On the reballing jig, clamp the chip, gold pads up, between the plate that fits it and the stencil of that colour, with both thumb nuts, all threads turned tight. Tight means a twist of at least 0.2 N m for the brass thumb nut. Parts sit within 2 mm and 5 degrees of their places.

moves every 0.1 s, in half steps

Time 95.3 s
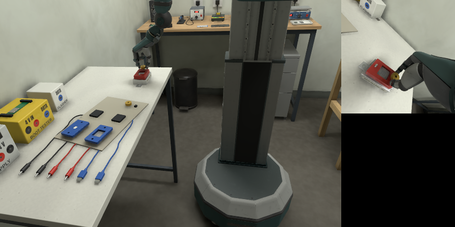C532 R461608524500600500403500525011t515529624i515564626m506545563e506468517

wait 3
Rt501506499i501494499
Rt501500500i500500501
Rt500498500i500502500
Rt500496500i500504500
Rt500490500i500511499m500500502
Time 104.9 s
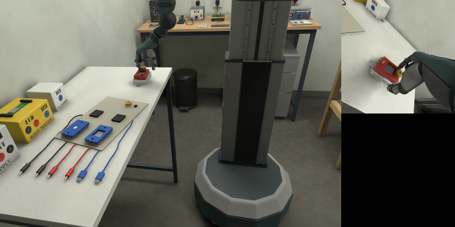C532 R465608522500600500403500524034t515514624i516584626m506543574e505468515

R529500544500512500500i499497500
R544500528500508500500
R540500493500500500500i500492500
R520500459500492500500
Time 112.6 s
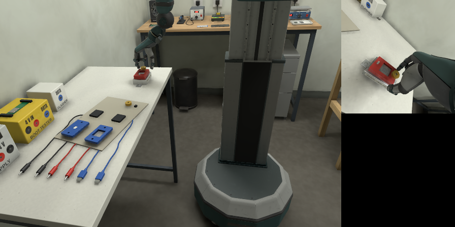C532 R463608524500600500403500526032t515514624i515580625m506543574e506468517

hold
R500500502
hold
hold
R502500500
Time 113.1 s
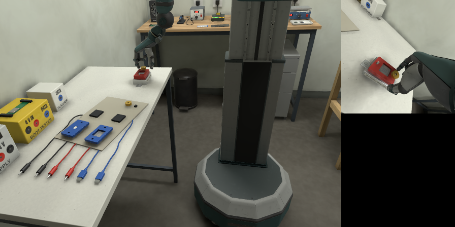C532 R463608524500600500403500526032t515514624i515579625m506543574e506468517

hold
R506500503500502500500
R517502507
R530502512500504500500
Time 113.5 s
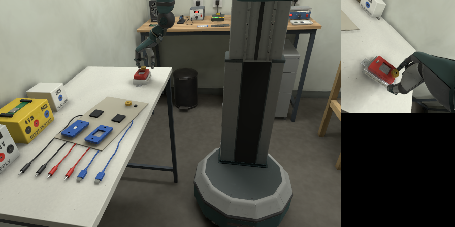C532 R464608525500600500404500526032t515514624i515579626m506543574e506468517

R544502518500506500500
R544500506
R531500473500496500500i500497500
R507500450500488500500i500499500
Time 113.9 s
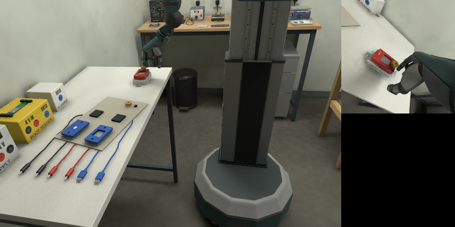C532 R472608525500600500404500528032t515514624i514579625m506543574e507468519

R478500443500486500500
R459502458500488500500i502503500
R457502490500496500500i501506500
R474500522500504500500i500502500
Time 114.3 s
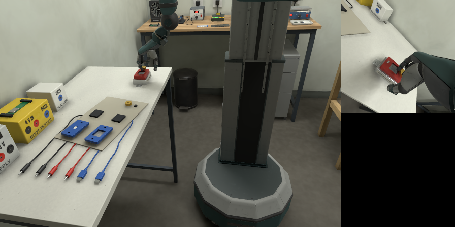C532 R467608518500600500402500521032t515514624i516579625m506543574e505468513

R494498544500510500500
R516500548500512500500
R537500541500512500500i498496500
R544500516i499493500
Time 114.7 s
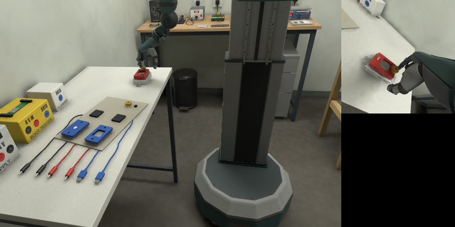C532 R468608526500600500404500528034t515514624i515584625m506543574e507468519

R533500475500496498500i500493500
R507500450500488498500i500498500
R477500445500486500500
R460502460500488500500i502504500
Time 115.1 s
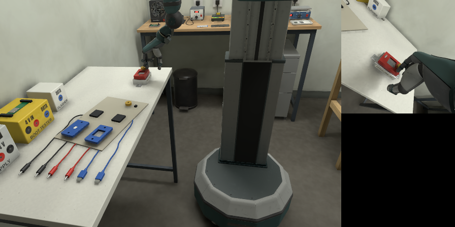C532 R472608521500600500403500524029t515514624i514574625m506543574e506468515

R459502493500496500500i501506500
R476500522500504500500
R496498544500510500500i500501500
R518498548500512500500i499500500
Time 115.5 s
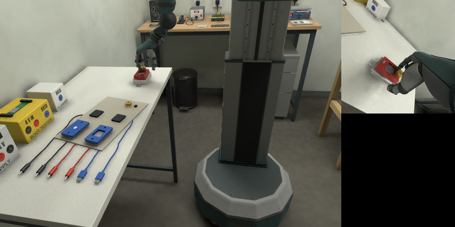C532 R465608520500600500403500523033t515514624i516581625m506543574e506468516

R541498542500512500500i498496500
R550500515i499492500
R539500476500496500500i500492500
R511500449500488500500i500498500
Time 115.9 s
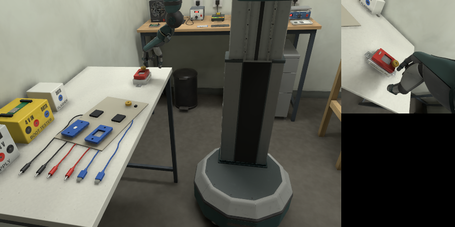C532 R473608524500600500404500528032t515514624i515579625m506543574e507468519

R480500444500486500500
R469500460500488500500i500502500
R478500484
R493500505500502500500
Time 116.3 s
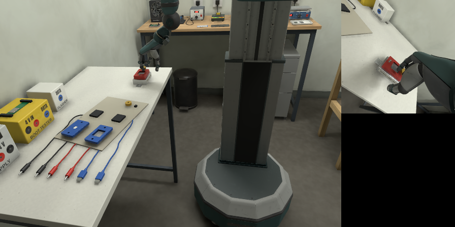C532 R469608516500600500402500520032t515514624i515579625m506543574e505468513

R499500516
R502500521500506500500
R500500522500506500500
R498500524500506500500
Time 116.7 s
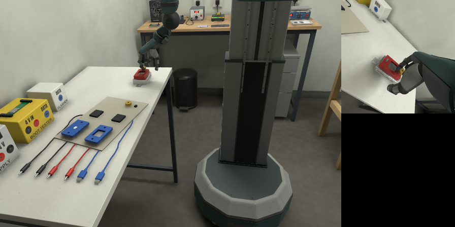C532 R469608519500600500403500523031t515514624i518578625m506543574e505468515

R495500526i498502500
R491500527i495504500
R489500527500506500500
R487502528i493508500
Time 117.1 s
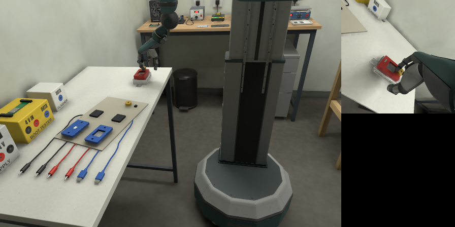C532 R467608520500600500403500523028t515514624i520572625m506543574e506468515

R486502530i492511500
R486502530i491515500
R488502530i490519500
R490500531i490523500
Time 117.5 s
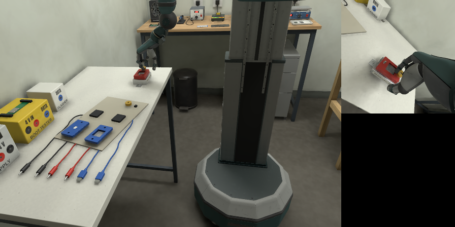C532 R466608520500600500403500523025t515514624i519566624m506543574e505468515

Ri489526500
Ri488528499
Ri487530498
Ri488533497
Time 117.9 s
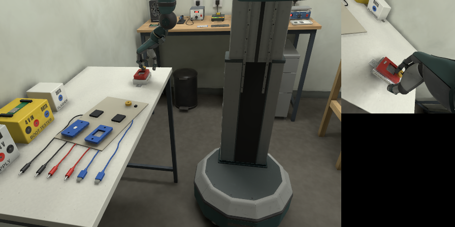C532 R466608519500600500403500523026t515514624i518567624m506543574e505468515

R490500533i487534496
R490500535i485535496
Ri485536495
Ri484537494
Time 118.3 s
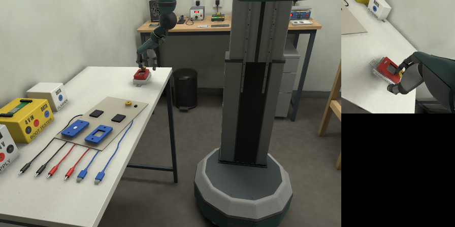C532 R466608519501600500403501523027t515514624i517570624m506543574e505468515

Ri484539493
Ri484540493
Ri484541492
hold
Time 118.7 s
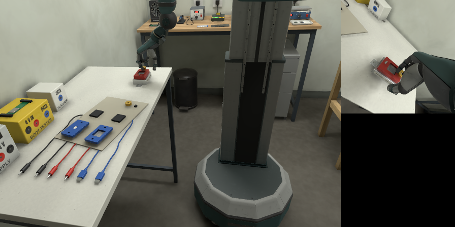C532 R466608519501600500403501523028t515514624i516571624m506543574e505468514

R485500540i484541492
R482502544500508502500
R478502543
R476502542
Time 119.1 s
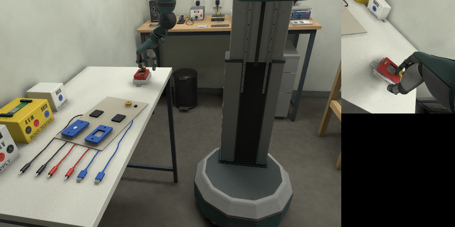C532 R466608519501600499403501524027t515514624i516570624m506543574e505468514

R474502542i484542492
R473502540502504502500
R474500534
R493502507500500500500i501486502
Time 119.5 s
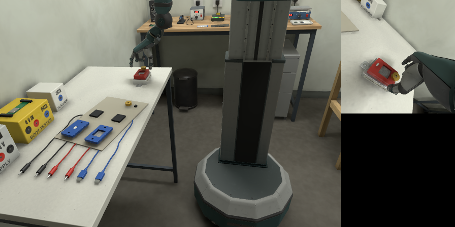C532 R461608524500600499403500525048t515514624i510612619m506543574e505469516

R499494482500498500500i504471506
R499488473500494500500i505471505
R497478483
R497468493i502494500
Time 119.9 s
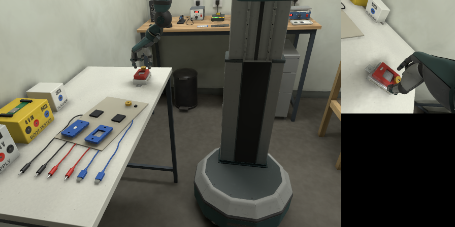C532 R461605519500600500402500522033t515514624i515581625m506543574e506467514

R495468485500496500500
R488478465500492500500i500499500
R478490439500486500500
R470500415500480500500
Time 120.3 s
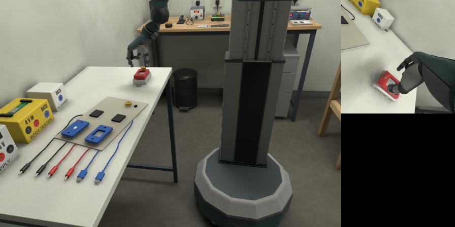C532 R457601510500600500401500514032t515514624i515580625m506543574e506462509

R470504397500478500500
R475504390500476500500
R481504389500476500500
R483504389500478500500
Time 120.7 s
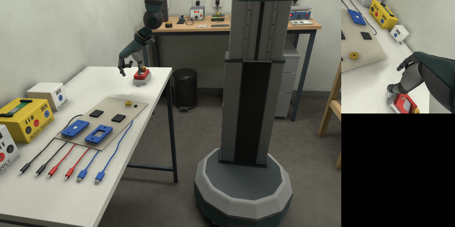C532 R452602488500600500400500497032t515514624i515580625m506543574e504464495

R488504388498478500500
R492502387500478500500
R500506388500478502500
R505510393500478502500
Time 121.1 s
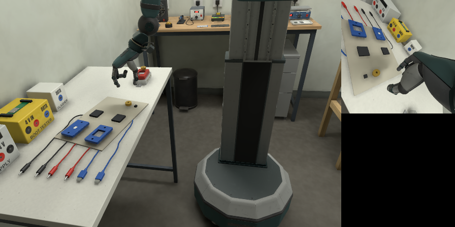C532 R451603465500600500402500481032t515514624i515580625m506543574e505466482

R504520419500484500500
R502530454
R502526480498498500500
hold
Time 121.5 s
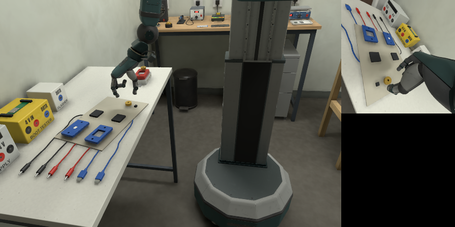C532 R451608457500600500403500475032t515514624i515580625m506543574e505472475

hold
hold
hold
R502518500t500502500i500498500
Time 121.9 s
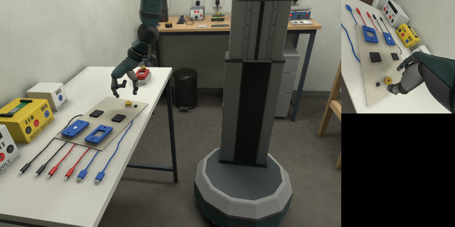C532 R451608456500600500403500475032t515514624i515580625m506543574e505472475

R502534500500498500500t500505500i500495500
R500538500
R500532500
R502526500500500500500t501515497i502485497m500500498
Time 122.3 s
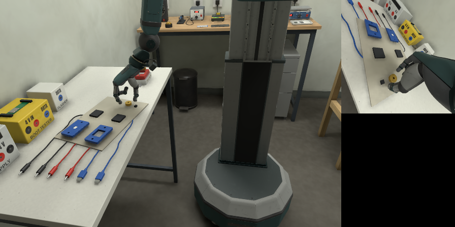C532 R451615456500600500403500474025t515519624i515575625m506543574e504478474

R500520500t500505499i501494499m500501500
R500514500t501516497i502485497m500500498
Rt499493501i499508502m500500501
Rt499492502
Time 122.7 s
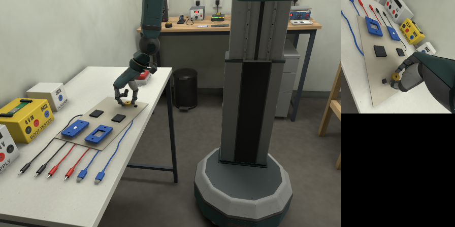C532 R451618456500600500403500474014t515526623i516568625m506543573e503481474

Rt499489502i498510502
Rt500503501i499497501
Rt500508500
Ri500493500
